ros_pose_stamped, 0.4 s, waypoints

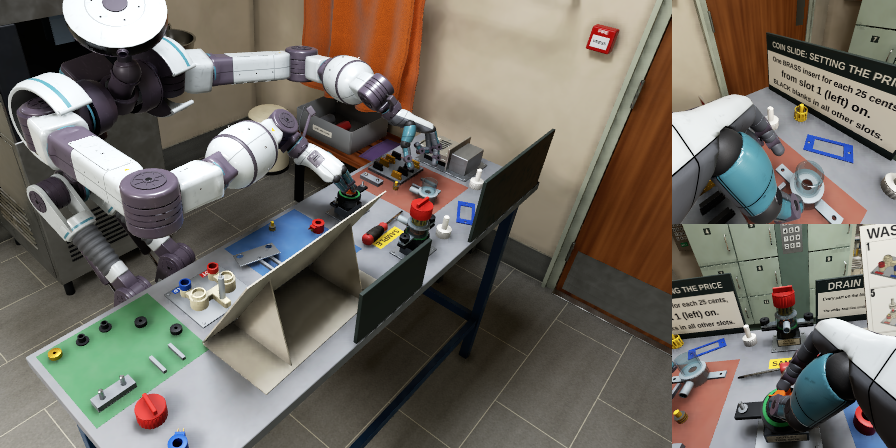R 754 182 95, 33 53 -78, 88 -48 4, 0, tips 28 44 152, 25 73 155, 8 56 79. L 893 404 109, 40 -35 -85, -66 -75 0, 38, tips 21 -18 153, 21 -98 155, 9 -54 93. Base. Camera 1272 -976 915, -34 72 -60, 88 47 6
right_pose: {position: {x: 0.7538, y: 0.1819, z: 0.0952}, orientation: {x: -0.809, y: -0.486, z: -0.294, w: 0.152}}
right_gripper: {position: 0.0002}
right_thumb: {thumb_x: 0.0278, thumb_y: 0.0438, thumb_z: 0.1524}
right_index: {index_x: 0.0252, index_y: 0.0727, index_z: 0.1553}
right_middle: {middle_x: 0.0085, middle_y: 0.0561, middle_z: 0.0789}
left_pose: {position: {x: 0.8928, y: 0.4044, z: 0.1089}, orientation: {x: 0.900, y: -0.340, z: 0.257, w: 0.096}}
left_gripper: {position: 0.0380}
left_thumb: {thumb_x: 0.0213, thumb_y: -0.0176, thumb_z: 0.1533}
left_index: {index_x: 0.0213, index_y: -0.0977, index_z: 0.1549}
left_middle: {middle_x: 0.0089, middle_y: -0.0543, middle_z: 0.0928}
base: {forward: 0.0000, left: 0.0000, turn_left: 0.000}

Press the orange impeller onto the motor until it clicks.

right_pose: {position: {x: 0.7569, y: 0.1879, z: 0.0714}, orientation: {x: -0.800, y: -0.498, z: -0.314, w: 0.113}}
right_gripper: {position: 0.0000}
right_thumb: {thumb_x: 0.0242, thumb_y: 0.0629, thumb_z: 0.1453}
right_index: {index_x: 0.0282, index_y: 0.0487, index_z: 0.1453}
right_middle: {middle_x: 0.0085, middle_y: 0.0562, middle_z: 0.0789}
left_pose: {position: {x: 0.8907, y: 0.4035, z: 0.1099}, orientation: {x: 0.900, y: -0.340, z: 0.257, w: 0.095}}
left_gripper: {position: 0.0379}
left_thumb: {thumb_x: 0.0214, thumb_y: -0.0172, thumb_z: 0.1534}
left_middle: {middle_x: 0.0089, middle_y: -0.0542, middle_z: 0.0928}
